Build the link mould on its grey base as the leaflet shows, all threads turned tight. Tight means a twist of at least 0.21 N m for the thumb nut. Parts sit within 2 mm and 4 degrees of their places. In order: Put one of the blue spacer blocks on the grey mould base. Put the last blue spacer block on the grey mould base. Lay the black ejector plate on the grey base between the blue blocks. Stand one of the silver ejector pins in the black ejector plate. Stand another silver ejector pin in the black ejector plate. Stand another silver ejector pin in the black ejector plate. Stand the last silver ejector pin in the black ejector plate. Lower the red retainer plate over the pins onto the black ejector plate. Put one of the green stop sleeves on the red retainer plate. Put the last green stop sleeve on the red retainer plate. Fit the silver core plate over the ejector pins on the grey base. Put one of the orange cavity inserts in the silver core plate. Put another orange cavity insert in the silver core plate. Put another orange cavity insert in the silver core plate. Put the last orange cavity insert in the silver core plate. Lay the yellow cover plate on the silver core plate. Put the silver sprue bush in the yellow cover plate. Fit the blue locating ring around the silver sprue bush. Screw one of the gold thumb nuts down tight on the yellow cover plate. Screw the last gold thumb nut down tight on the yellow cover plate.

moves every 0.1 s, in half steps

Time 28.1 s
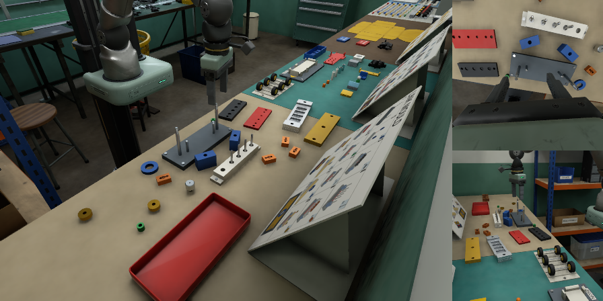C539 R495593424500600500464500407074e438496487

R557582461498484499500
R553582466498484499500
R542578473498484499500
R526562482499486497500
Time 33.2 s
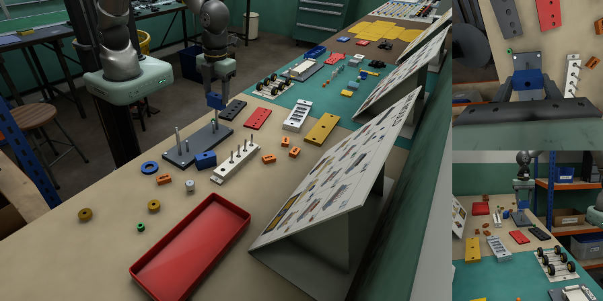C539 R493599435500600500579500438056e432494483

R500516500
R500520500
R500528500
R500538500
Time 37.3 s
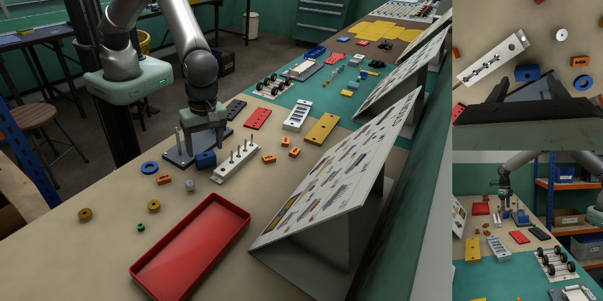C539 R485615393499600500409499459074e449517466

hold
hold
R502514501
R502526501
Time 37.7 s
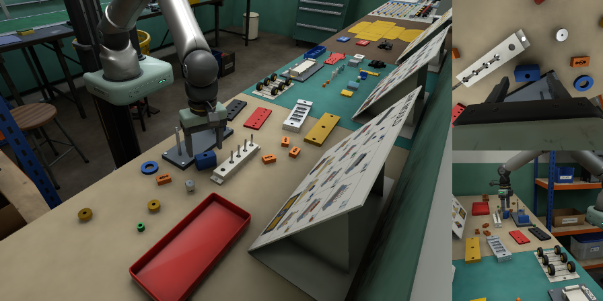C539 R485616393499600500409499458074e449518466

R500534500
R498532499
R500524500
R500512500
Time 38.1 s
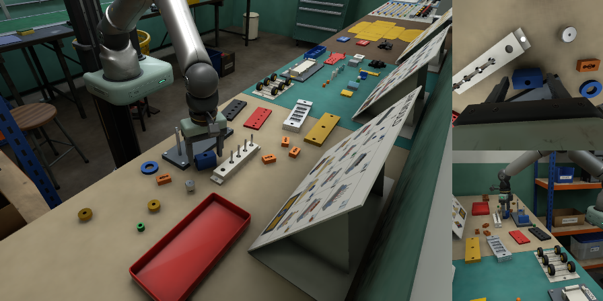C539 R485623393499600500409499458074e450521464

R500504500
R500500500499500497460
R500500500501500498460
R500500500500500500460
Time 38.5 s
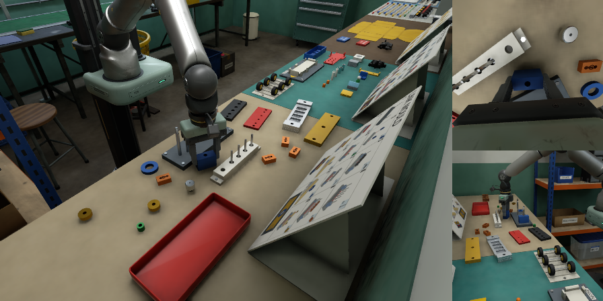C539 R485623393500600500409500458056e450521464

R500500500499500502490
R500498500500502500490
R500490500500504500490
R501476498500508500500
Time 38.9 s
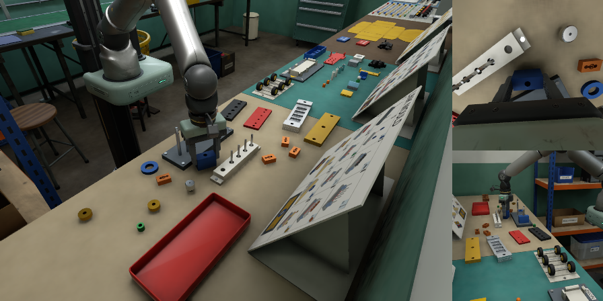C539 R485623393500600500408500460056e450520464

R503452499500520500500
R500432500500536500500
R497414501500548500500
R495406502500556500500
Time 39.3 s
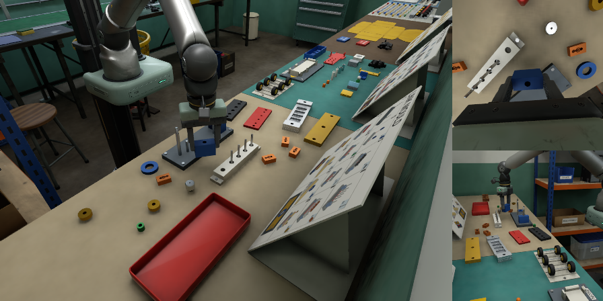C539 R485609393500600500401500484056e449515468

R483412506500560500500
R465424513500562500500
R445442522500562500500
R432456528500560500500e482456544
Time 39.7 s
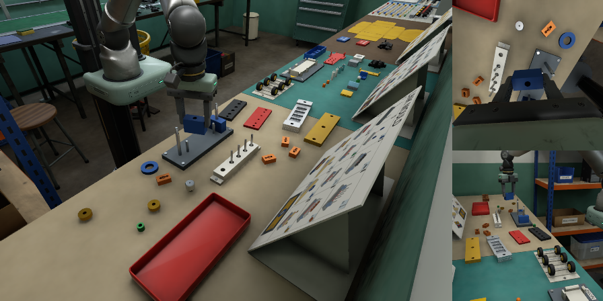C539 R478593396500600500405500530056e445506476

R434474529499552502500e484464539
R447490523499544502500e486474527
R465506513500530500500
R485512505502516501500
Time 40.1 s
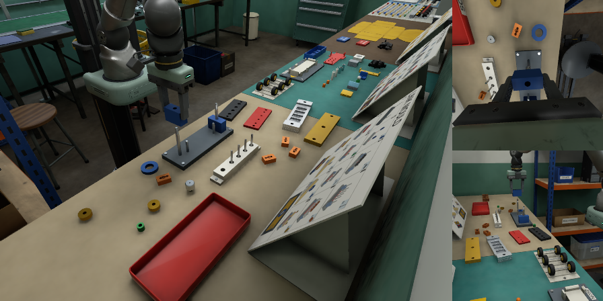C539 R466591401500600500420500560056e442500482

R497508501502506501500
hold
R500498500
hold
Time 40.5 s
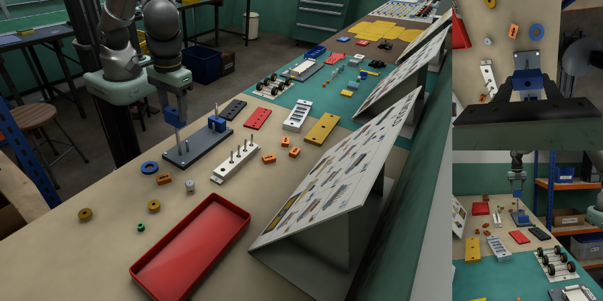C539 R466592401500600500422500562056e443501482

hold
R500500500
R500504500
R499506502
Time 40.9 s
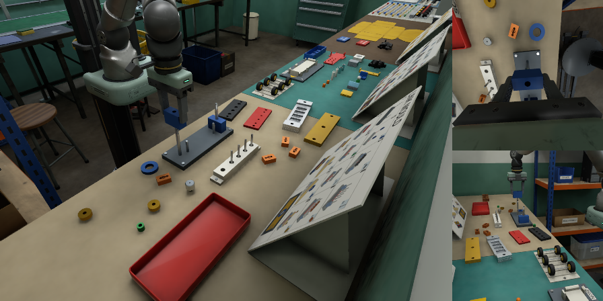C539 R466593401500600500421499562056e443501482

R499506502
R500504500
R501506498
R500510500
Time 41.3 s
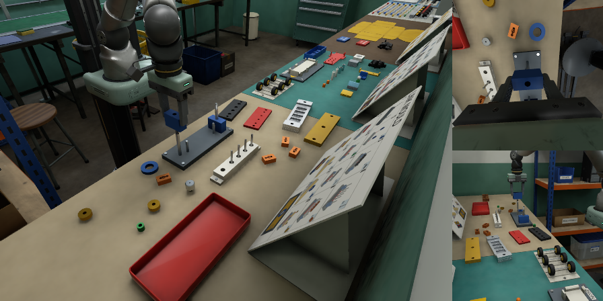C539 R466595401500600500421500562056e443502481

R500512500
R500514500
R500516500
R500516500
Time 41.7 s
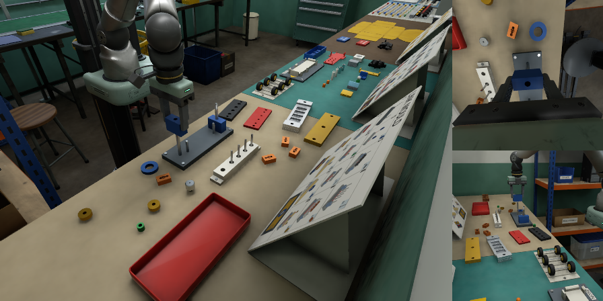C539 R466599401500600500422500562056e444503480

R497516501
R497520501
R500526500
R500538500
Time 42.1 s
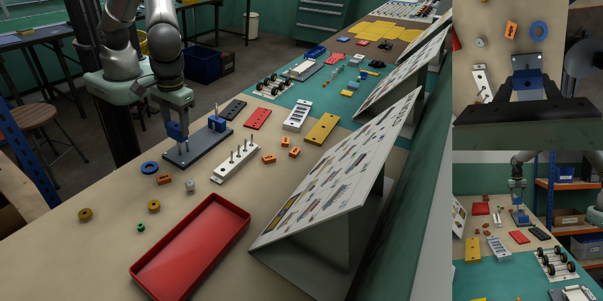C539 R466605401500600500421500562056e445504479

R500548500
R500550500
R500546500
R499536502
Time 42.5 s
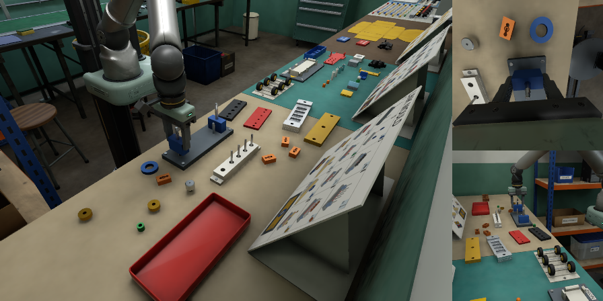C539 R466616401500600500422499562056e448509476

R500522500
R500512500
R500510500
hold
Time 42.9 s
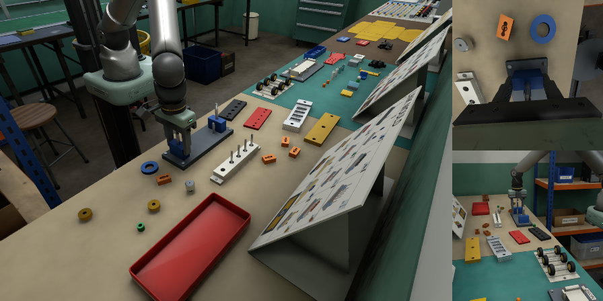C539 R466619401500600500421500562056e449511474

R500500500
hold
hold
R500498500
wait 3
R500500500500500500510
hold
hold
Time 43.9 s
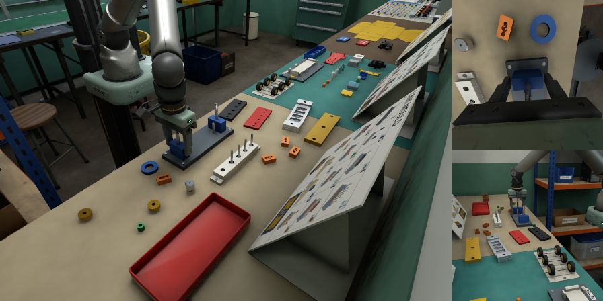C539 R466619401500600500421500562066e449511474

hold
R500496500
R500484500
R501464503500498500500
R502436505500496500500
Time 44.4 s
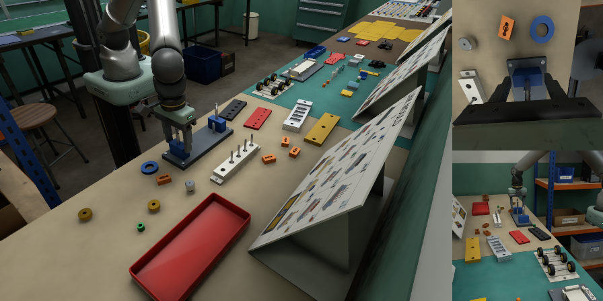C539 R466615401500600500421500561066e448509476

R511422517500496500500
R525428543500494500500
R541448568500494500500
R550472584500494500500
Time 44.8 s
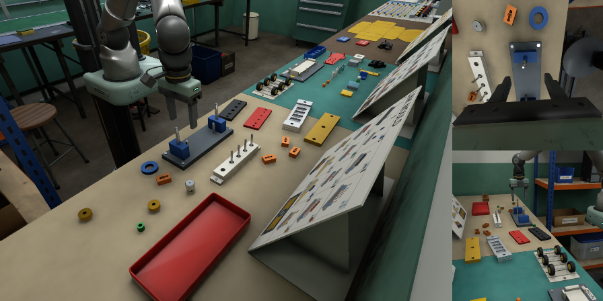C539 R471600410500600500419500558066e444500486

R554490590500496500508
R556496593500496500500
R557498595502494501500
R557498595502494501500
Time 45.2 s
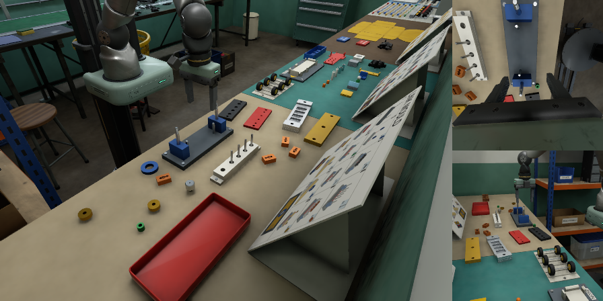C539 R483599430500600500416500555074e444495498

R556498593500496500500
R556496593500496500500
R556498593500494500500
R556498593500494500500e506498549
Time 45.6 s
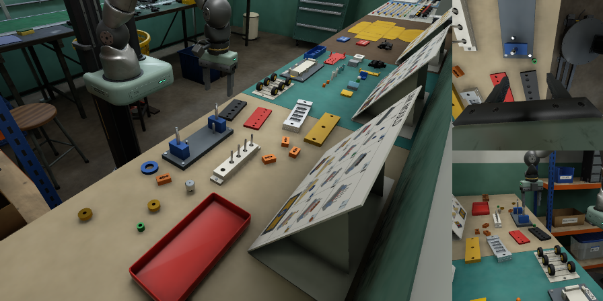C539 R495598451500600500414500552074e444493509

R552506589500494500500
R549532582500494500500
R539556563502494501500
R523576536502494501500
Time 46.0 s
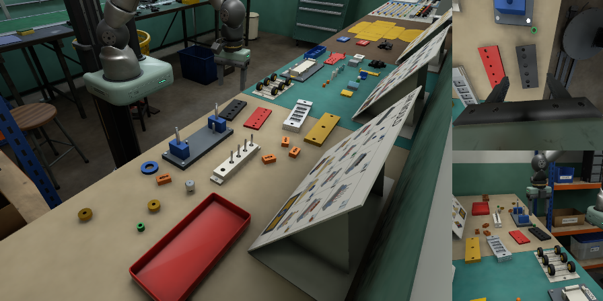C539 R506604469500600500412500548074e448495517

R509576512500496500500
R501556503
R499532502501498498500
R498514499
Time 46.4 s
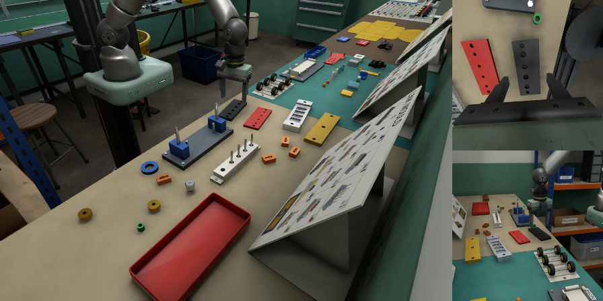C539 R507617471500600500411500546074e454500516

hold
hold
R500508500
R500518500
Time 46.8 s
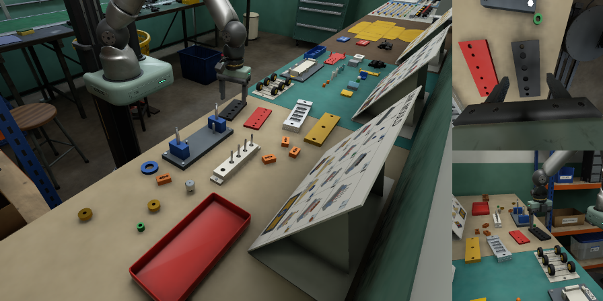C539 R506619470500600500411500546074e455500515

R500530500
R499538502
R499536502
R500526500
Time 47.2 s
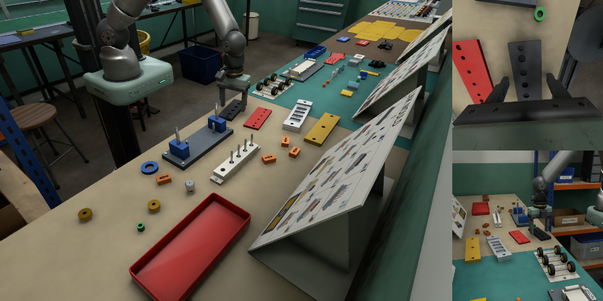C539 R507626471500600500411500546074e458504514

R498516499
R500510500
hold
hold
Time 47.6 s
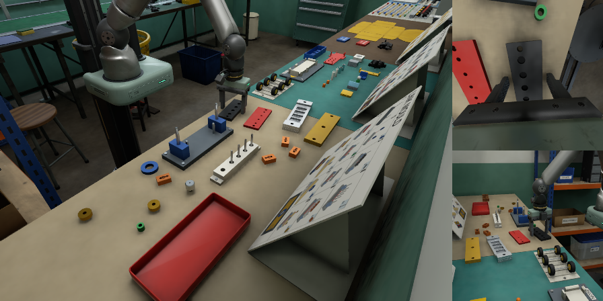C539 R506628471500600500411500546074e459505513

R500498500500500500460
R500498500500500500460
R501500498500500500460
R501500498500500500490
R500498500500500500490
R500486500500500500490
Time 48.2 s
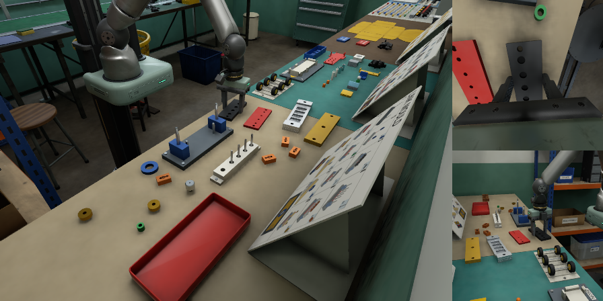C539 R506628471500600500411500546056e459505513

R500468500500502500500
R501438498
R501410498500504500500
R496394492498506499500
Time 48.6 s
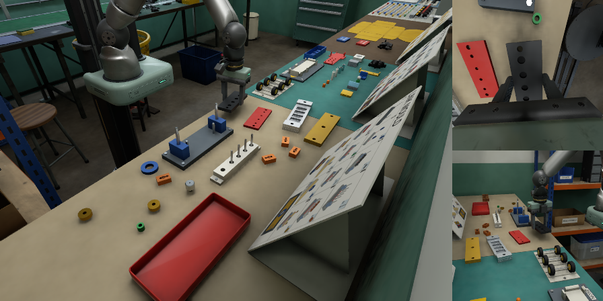C539 R506616470500600500412500547056e453499516

R490396481500506500500
R476414455500506500500
R463438427500508500500
R454460411500506500500
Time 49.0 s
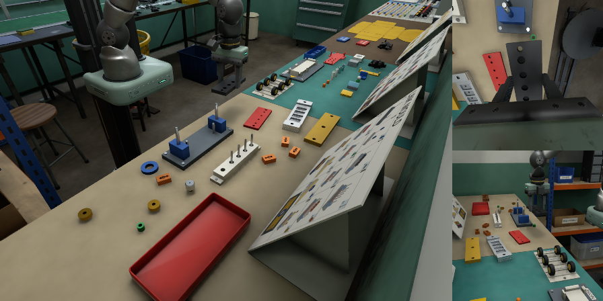C539 R501598461500600500415500552056e444493514

R451474406500506500500
R450480405500506500500
R448480402500506500500
R448480402500506500500e502510458
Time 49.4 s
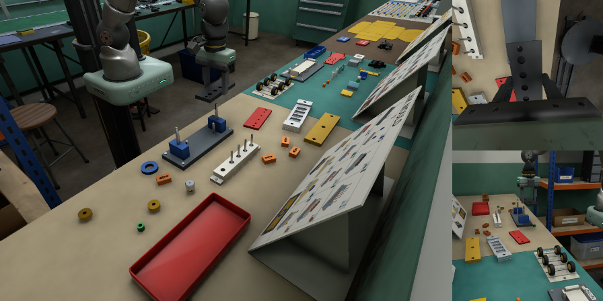C539 R491594440500600500417500555056e443493504

R450484405500506500500
R453506413498506499500
R459532421498508499500
R474560450500506500500
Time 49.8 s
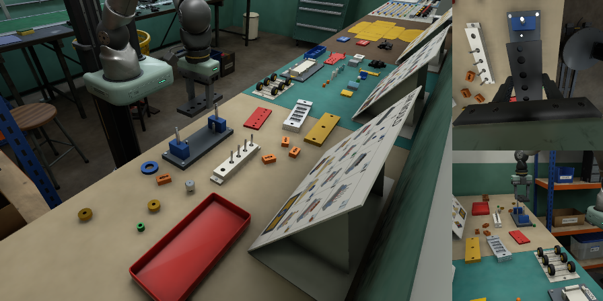C539 R480596420500600500420500560056e445498494

R490574479500506500500
R496560499
R499536502
R499514502
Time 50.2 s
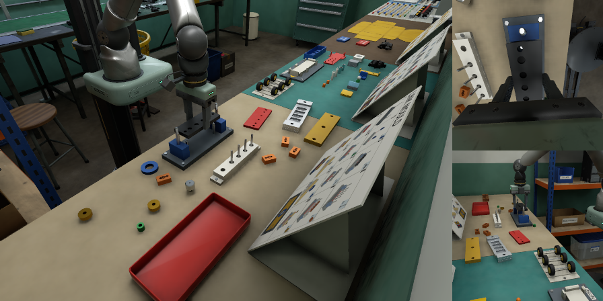C539 R479609417500600500421500562056e449503489

hold
hold
hold
R502498501
R502502501
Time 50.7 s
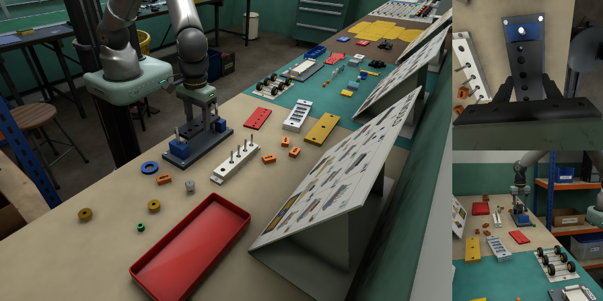C539 R479610418500600500421500562056e450503488

R499506502
R499508502
R499506502
R500506500
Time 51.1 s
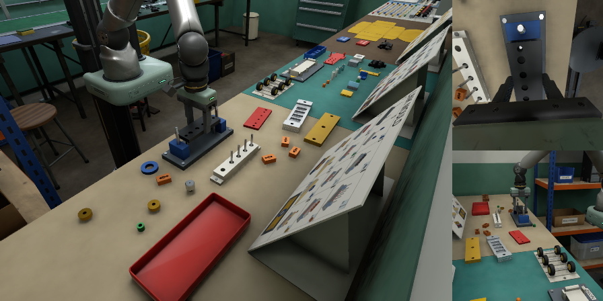C539 R479613418500600500421500562056e450504488

R500506500
R500506500
R500506500
R498506499
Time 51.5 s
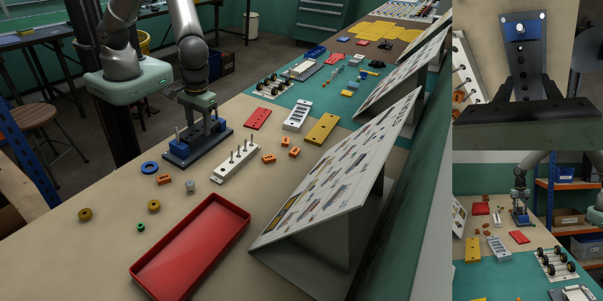C539 R479615418500600500421500562056e451505487

R500508500
R500506500
R500506500
R500506500
